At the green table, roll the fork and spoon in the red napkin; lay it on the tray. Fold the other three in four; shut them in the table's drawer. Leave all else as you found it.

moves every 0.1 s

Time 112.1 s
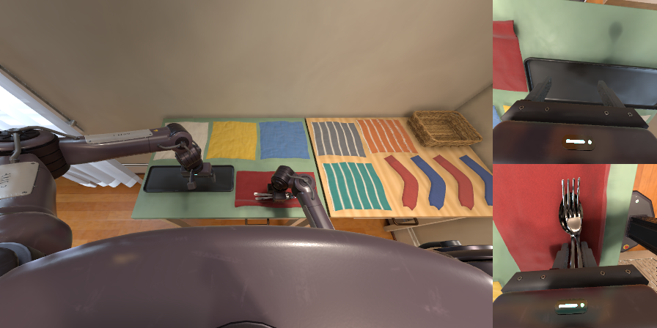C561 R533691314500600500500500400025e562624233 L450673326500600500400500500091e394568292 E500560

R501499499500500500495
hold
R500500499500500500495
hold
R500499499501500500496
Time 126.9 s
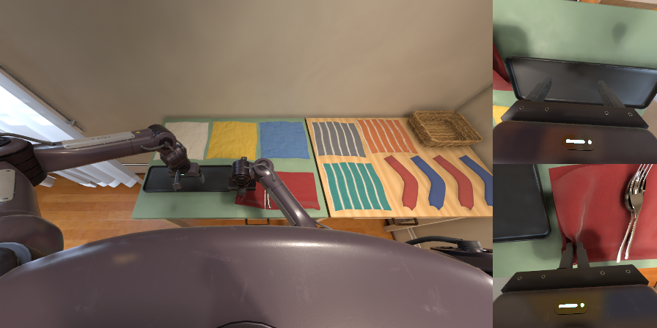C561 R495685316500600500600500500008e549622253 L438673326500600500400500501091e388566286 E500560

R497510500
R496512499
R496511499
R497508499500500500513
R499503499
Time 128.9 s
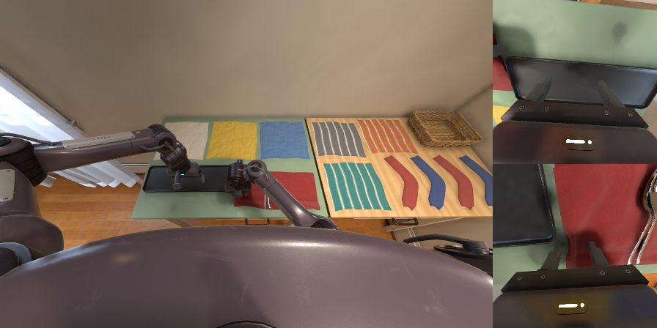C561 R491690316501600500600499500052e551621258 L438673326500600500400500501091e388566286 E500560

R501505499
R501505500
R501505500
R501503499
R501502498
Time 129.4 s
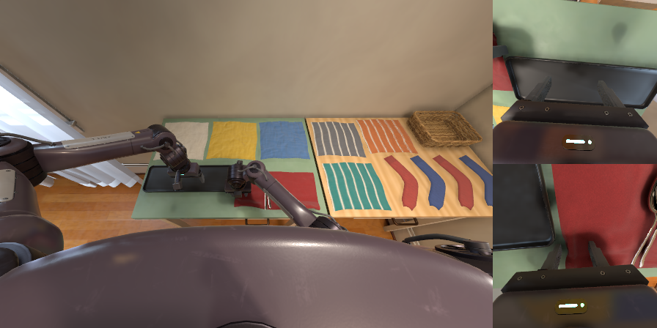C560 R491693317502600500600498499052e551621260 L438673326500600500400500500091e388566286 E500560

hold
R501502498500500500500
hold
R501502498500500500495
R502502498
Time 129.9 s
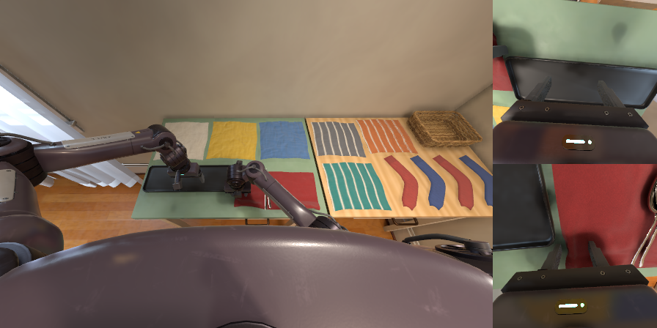C560 R491693317502600500600498500052e551620260 L438673326500600500400500500091e388566286 E500560

R504502498500500501490
R505502498
R505502498499500500486
R503502498
R503502498500500501495
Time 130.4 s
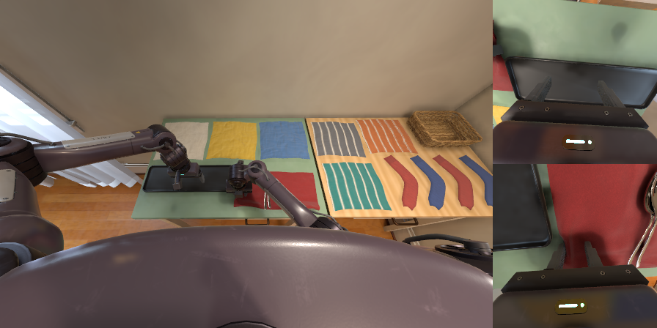C560 R493693317502600500600498500033e552621260 L438673326500600500400500501091e388566286 E500560

R504502498
R504502498500500500495
R505503498
R504503498500500501495
R505502498
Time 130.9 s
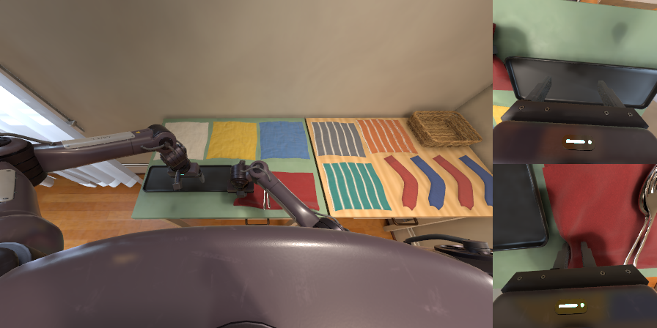C560 R494692317502600501600498500023e553621259 L438673326500600500400500500091e388566286 E500560

R504503498499500500500
hold
hold
R504503498500500500495
R506503498500500500490
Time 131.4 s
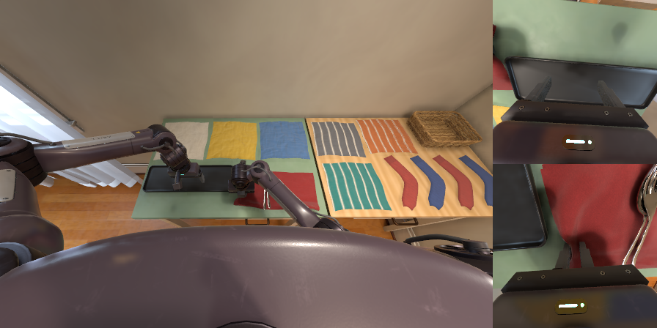C560 R495692317502600500600498500014e553621259 L438673326500600500400500500091e388566286 E500560

R505503498
R504503498500500500495
R505503498
R506503498
R506503498
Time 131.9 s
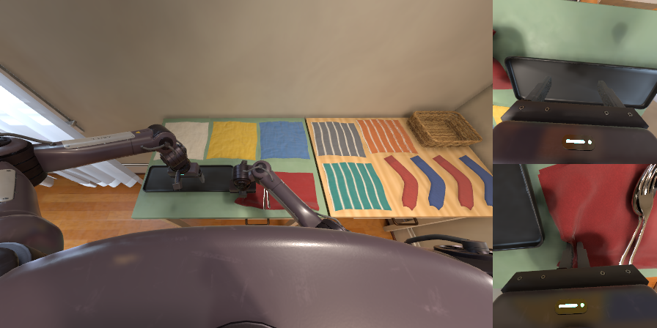C560 R497692317502600501600498500008e555621258 L438673326500600500400500500091e388566286 E500560

R505503498
R504503497
hold
R504500498499500500500
R505497498
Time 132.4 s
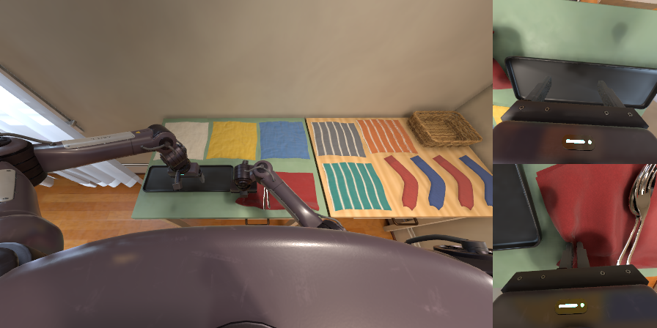C561 R498692317502600500600498500007e555621257 L438673326500600500400500501091e388566286 E500560

R504492498
R504487498500500501495
R504485499
R504486499
R504488499
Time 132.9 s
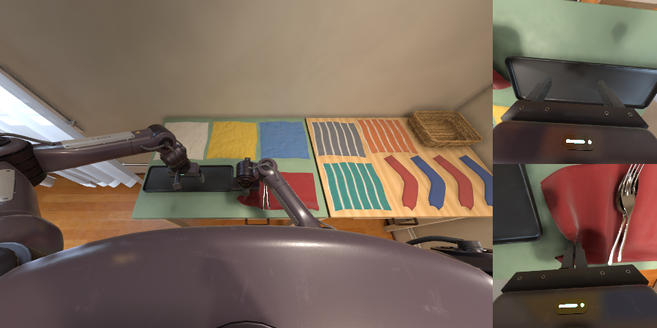C561 R499685316501600500600499500002e552622253 L438673326500600500400500501091e388566286 E500560

R504492499500500501500
hold
hold
R501499499
hold
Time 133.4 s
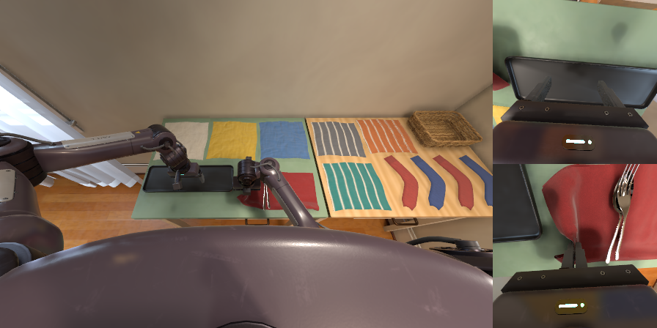C561 R500684316500600500600500500002e550623251 L438673326500600500400500500091e388566286 E500560

hold
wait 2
R503496500501500501500e500499505
R507491500502500503500e500501498
R512485501503500505500e499503486
R516483500504500506500e498503480
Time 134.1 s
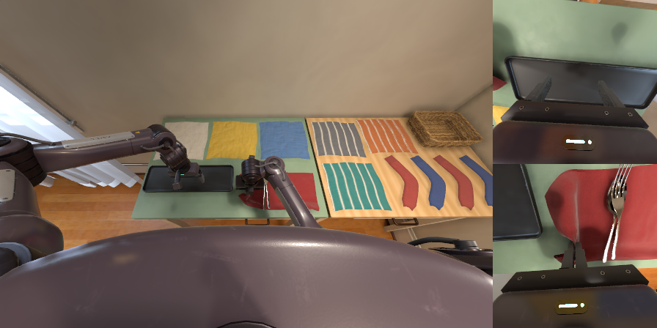C561 R503680316495600503600505500002e550623248 L438673326500600500400500501091e388566286 E500560

R518483500505500507500
R518485501505501508500
R519488501504501508500
R519491501504501508500
R519493500504501508500
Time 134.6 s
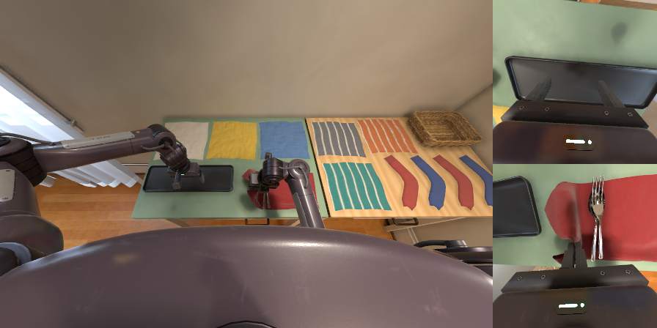C561 R512673317481597512598519499002e551624238 L438673326500600500400500500091e388566286 E500560

R520494500504501509500
R520495499504501510500
R519497500503501510500e516500495
R519501500501500511500e536498502
R520504499500500512500e544495503
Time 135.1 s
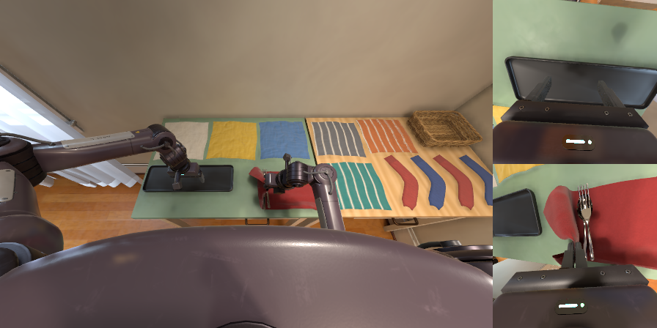C560 R523671318464591518593537500002e562624234 L438673326500600500400500501091e388566286 E500560

R520508499500500513500e536494499
R519511499500500513500e528494497
R517511499500500511500e524493498
R514512499501500509500e521493500
R511514499501500508500e519494501
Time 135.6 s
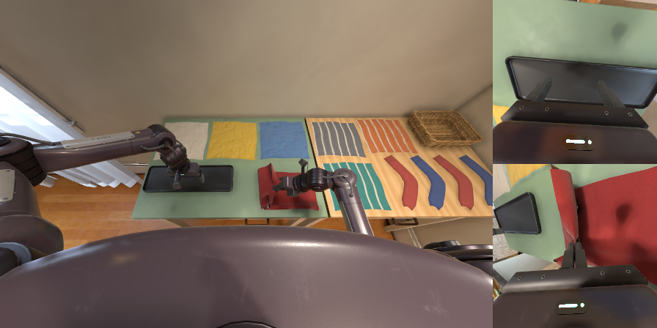C560 R532677318445581517583556500002e578620232 L438673326500600500400500500091e387566286 E500560

R509516499500500506500e516495503
R508517499500500505500e509497504
R507516499500501504500
R505513498500501503500
R503509498
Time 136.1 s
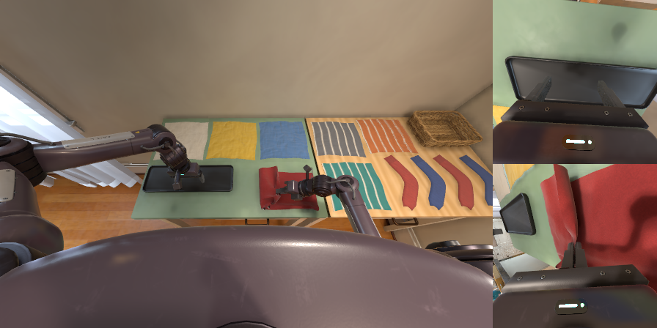C561 R536685317438576518577563499002e583619232 L438673326500600500400500501091e387566286 E500560

hold
hold
hold
hold
R501501497
R502502496500500499500
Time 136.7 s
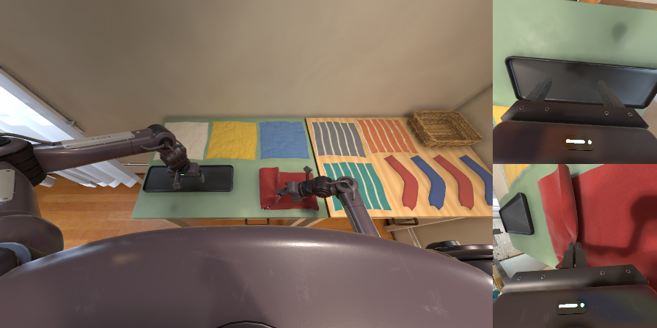C561 R537687317437576518577564499002e583619232 L438673326500600500400500500091e387566286 E500560

R502502495500500498500
R502502495500500498520
hold
hold
hold
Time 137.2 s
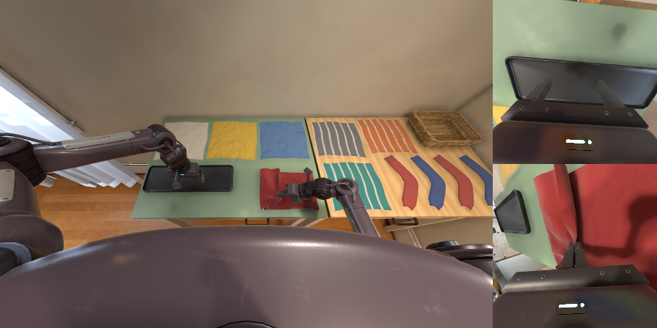C560 R537688316439577518579562499002e583619231 L438673326500600500400500500091e387566286 E500560

hold
hold
R500500499500499499500
R502500499500499497500
R506501499500500494505
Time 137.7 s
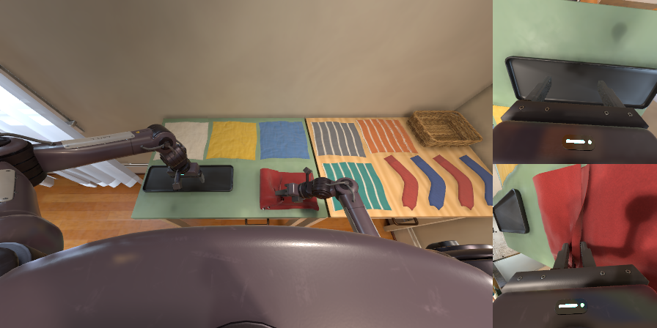C560 R538689316441579517580560500022e583619231 L438673326500600500400500501091e387566286 E500560

R510502498499499490500
R513503498498499486503
R514503499497499485500
R513503499497499485500
R513502499497499487500
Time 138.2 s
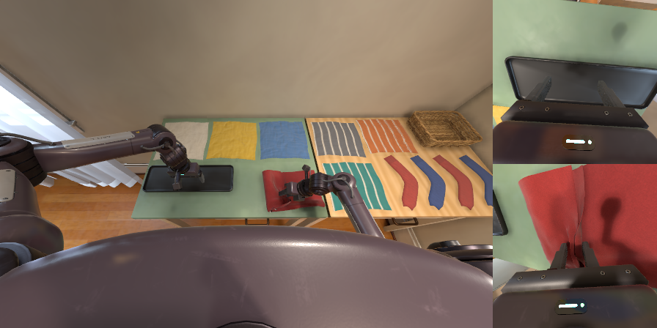C560 R544690315461591513592539499030e586617233 L438673326500600500400500500091e388566286 E500560

R512501499497499488500e499501510
R510501500497499488500e497502511
R509500500498499489500
R510500500497499490500
R511499501497499491500
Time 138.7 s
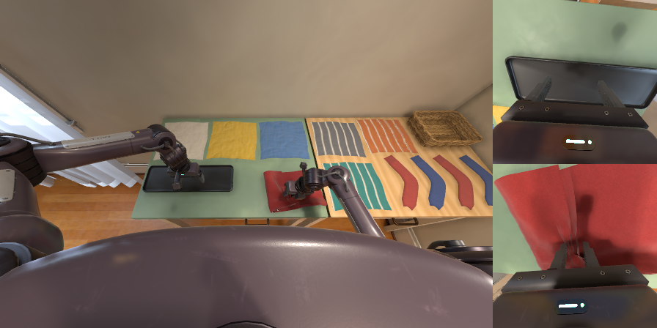C560 R550690316482598507598518499030e586617238 L438673326500600500400500501091e387566286 E500560

R512498501497499491500
R514495501497500492500
R515492502497500493500
R515490502498499493500e506494519
R511490503499499495500e521485524
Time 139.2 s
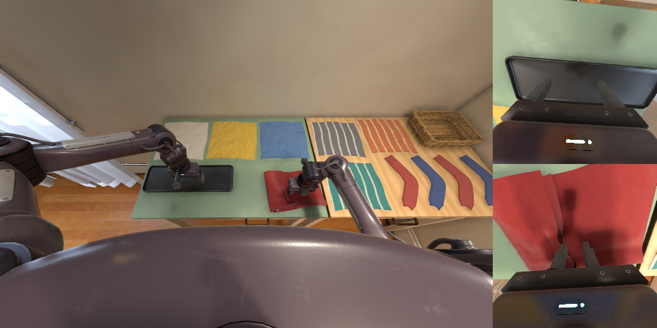C561 R557687317497600502600503500030e587616246 L438673326500600500400500500091e387566286 E500560

R509494501498500497500e529480525
R507497498498501498500e518486516
R503499498e505495506
hold
hold
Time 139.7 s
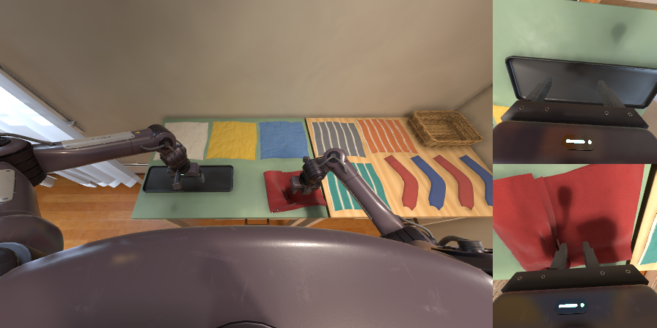C561 R560686317500600500600500500030e595611252 L438673326500600500400500501091e387566286 E500560

hold
hold
R507499502500499500505e506495505
R514499505500498500511e514489508
R523500508501497501500e519483509
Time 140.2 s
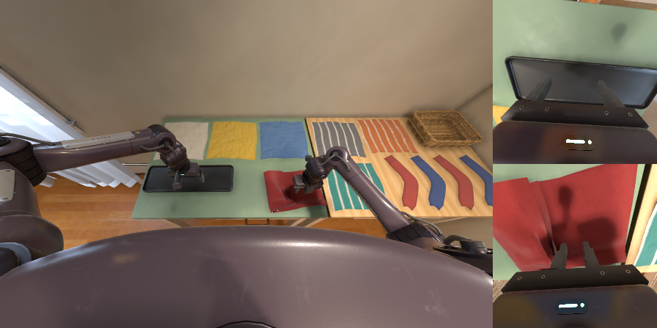C561 R563686318500600500600500501030e599608254 L438673326500600500400500501091e387566286 E500560

R529500510500497501516e521480510
R533500511500496501500e516483509
R533500511500496501514
R528500510500497501500
R522500507
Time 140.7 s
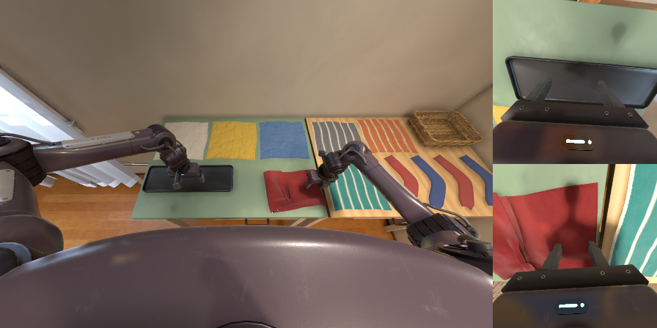C561 R581686325498600499600502508052e606600257 L438673326500600500400500501091e387566286 E500560

R515503505501499500500
R509506503
R505507501
R504506500
R502503499
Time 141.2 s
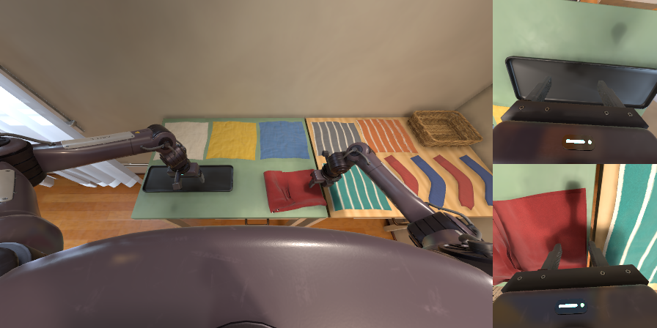C561 R585690326498600500600502509052e607599257 L438673326500600500400500500091e387566286 E500560

R500501499
hold
hold
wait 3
R499498499
hold
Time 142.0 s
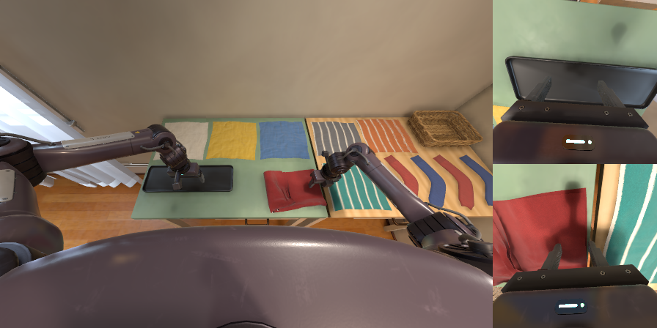C561 R585690326498600500600502509052e607599257 L438673326500600500400500500091e387566286 E500560

hold
hold
R500501499
R500503499
R499505499
R499506499
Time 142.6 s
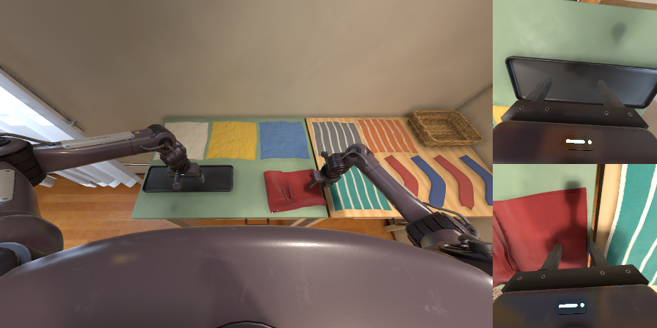C561 R585691326498600500600502509052e606600257 L438673326500600500400500501091e387566286 E500560

R500505499
R500504499500500500495
R499502499
R498502498500500500490
R496502498
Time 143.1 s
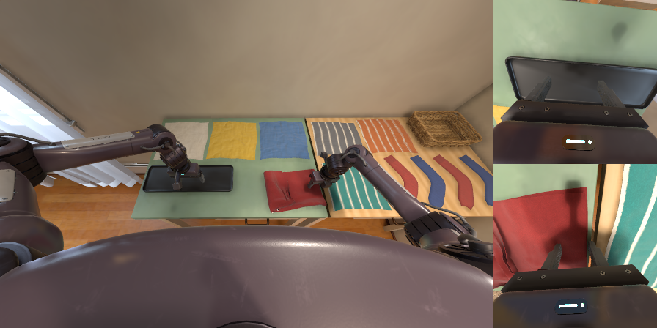C560 R585693327498600500600502509046e606600258 L438673326500600500400500500091e387566286 E500560

R496502498500500500490
R497502498500500499495
R496502498500500499490
R496502498
R496502497500500500490
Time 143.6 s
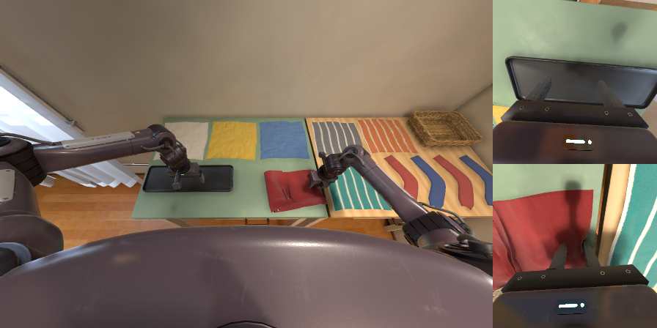C560 R583692327498600500600502509032e605601258 L438673326500600500400500501091e387566286 E500560

R498502497500500500496
R497502498500500500492
R497502498
R498502497499500500497
R498502497
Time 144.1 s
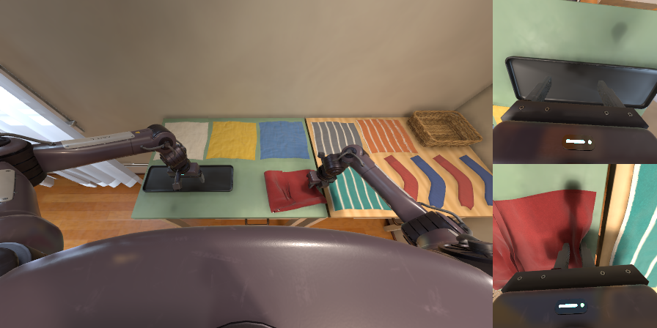C560 R582692327498600500600502508021e605601258 L438673326500600500400500501091e387566286 E500560

R499502498
hold
hold
R498502498500500500497
R497502498500500500491
R497502497
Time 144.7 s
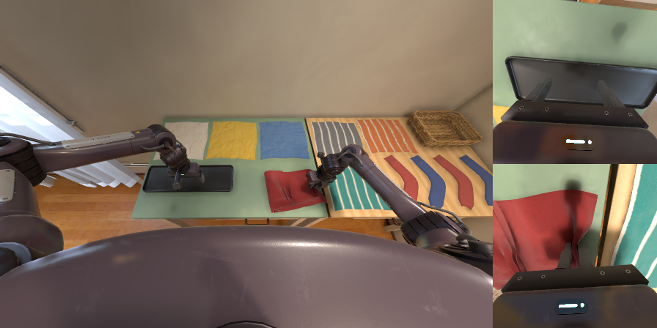C560 R581692327498600500600502508012e605601258 L438673326500600500400500500091e387566286 E500560

R498502497500500499497
R498502498
R497502498
hold
R497502498
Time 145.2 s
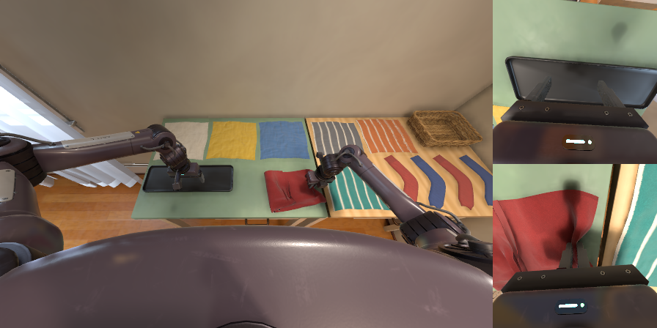C560 R580692327499600500600501508009e605601258 L438673326500600500400500500091e387566286 E500560

R497502498
hold
R497498498
R495493497
R494485498
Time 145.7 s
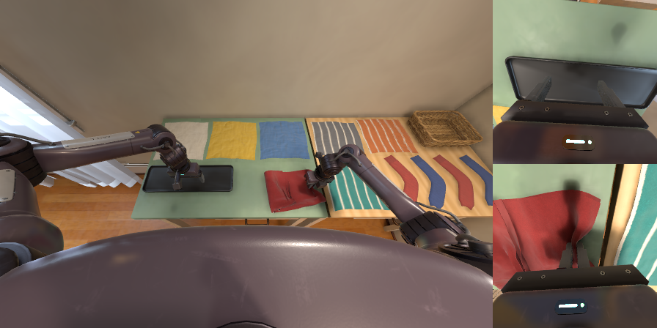C561 R578691326499600500600501508009e604601258 L438673326500600500400500501091e387566286 E500560

R492478498500499500500
R490473498e503493507
R489471498500499499500e507488511
R488473498e508485515
R487475498500500499500e507483516
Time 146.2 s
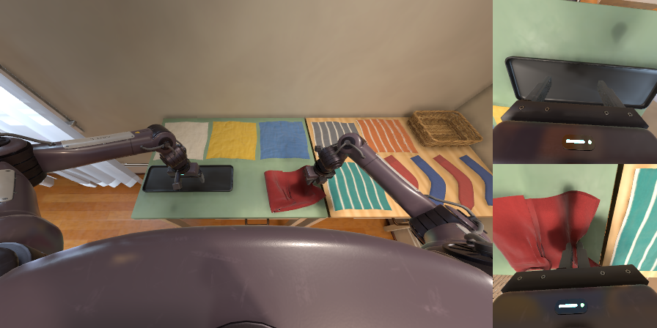C561 R573677325500600500600500510008e608596261 L438673326500600500400500501091e387566286 E500560

R485475498500500498500e506480520
R484476498e505475525
R482477498499500497500e504470529
R479477497500500496500e498468534
R478478496500500495500e493467536
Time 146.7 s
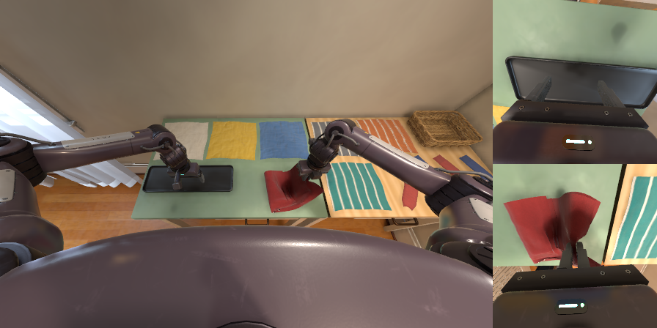C561 R563664325505600501599495510008e611581275 L438673326500600500400500501091e387566286 E500560

R477480496499500494500e488467537
R477483496499500494500e482469537
R477485496500500495500e478472534
R475488496500500494500e472476533
R473491496500500494500e465478533
